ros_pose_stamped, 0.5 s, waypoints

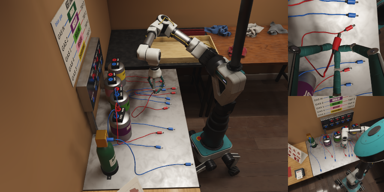R 451 -170 191, -6 1 -100, -44 90 3, 11, tips 0 -16 199, 8 8 198, -5 6 197. Base. Camera 847 792 1181, -22 -68 -70, -94 33 -2
pose: {position: {x: 0.4515, y: -0.1698, z: 0.1906}, orientation: {x: 0.226, y: -0.974, z: -0.010, w: 0.030}}
gripper: {position: 0.0105}
thumb: {thumb_x: 0.0000, thumb_y: -0.0160, thumb_z: 0.1989}
index: {index_x: 0.0078, index_y: 0.0077, index_z: 0.1978}
middle: {middle_x: -0.0048, middle_y: 0.0064, middle_z: 0.1970}
base: {forward: 0.0000, left: 0.0000, turn_left: 0.000}

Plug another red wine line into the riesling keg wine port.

pose: {position: {x: 0.5354, y: -0.2544, z: 0.2652}, orientation: {x: 0.398, y: -0.881, z: -0.129, w: -0.223}}
gripper: {position: 0.0000}
thumb: {thumb_x: 0.0000, thumb_y: -0.0020, thumb_z: 0.1947}
index: {index_x: -0.0033, index_y: -0.0014, index_z: 0.1928}
middle: {middle_x: 0.0028, middle_y: -0.0019, middle_z: 0.1931}
base: {forward: 0.0001, left: 0.0001, turn_left: 0.000}
